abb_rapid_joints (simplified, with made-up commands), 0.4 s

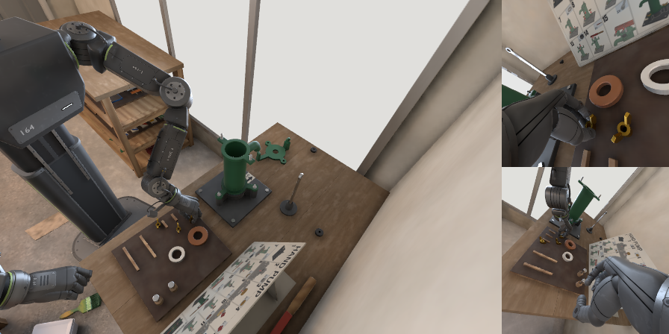R joints 103 79 -124 116 96 -35 -21, 441 -282 204, 0 0 -100, 64 77 0, 10, tips 14 23 91, 14 55 92, 6 37 62, -8 34 56, -18 33 50. L joints 73 14 -122 87 34 -70 123, 506 52 25, 0 0 -100, -94 -35 0, 7, tips 11 -28 105, 21 -47 106, 5 -48 105, -8 -33 52, -18 -33 47. Torso joints 801. Base. Camera 828 -253 839, -22 60 -77, 90 43 7
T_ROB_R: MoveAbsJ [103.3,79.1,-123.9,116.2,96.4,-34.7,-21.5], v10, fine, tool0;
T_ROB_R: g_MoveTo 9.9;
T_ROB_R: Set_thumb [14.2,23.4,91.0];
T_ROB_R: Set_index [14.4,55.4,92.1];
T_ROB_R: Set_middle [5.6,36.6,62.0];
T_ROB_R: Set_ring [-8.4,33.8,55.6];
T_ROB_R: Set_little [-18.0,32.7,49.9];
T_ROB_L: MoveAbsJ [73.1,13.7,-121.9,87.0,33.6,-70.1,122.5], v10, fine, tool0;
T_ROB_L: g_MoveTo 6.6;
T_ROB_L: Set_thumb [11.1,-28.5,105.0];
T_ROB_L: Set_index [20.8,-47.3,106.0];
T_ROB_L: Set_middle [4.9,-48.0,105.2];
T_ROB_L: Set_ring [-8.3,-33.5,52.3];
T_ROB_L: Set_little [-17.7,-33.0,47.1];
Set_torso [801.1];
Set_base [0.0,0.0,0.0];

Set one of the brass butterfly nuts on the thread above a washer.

T_ROB_R: MoveAbsJ [103.3,79.1,-123.8,116.2,96.4,-34.8,-21.5], v10, fine, tool0;
T_ROB_R: Set_thumb [14.1,23.6,90.9];
T_ROB_R: Set_index [14.3,55.3,92.0];
T_ROB_R: Set_middle [5.6,36.9,61.6];
T_ROB_R: Set_ring [-8.4,33.8,55.7];
T_ROB_R: Set_little [-17.8,32.7,49.9];
T_ROB_L: MoveAbsJ [74.9,14.4,-122.2,89.3,34.6,-70.8,122.7], v30, fine, tool0;
T_ROB_L: g_MoveTo 0.0;
T_ROB_L: Set_thumb [14.4,-48.7,97.4];
T_ROB_L: Set_index [18.0,-37.3,101.7];
T_ROB_L: Set_middle [4.4,-39.9,101.4];
T_ROB_L: Set_ring [-8.2,-33.5,49.8];
T_ROB_L: Set_little [-17.8,-34.0,44.7];
Set_base [0.0,0.1,0.0];
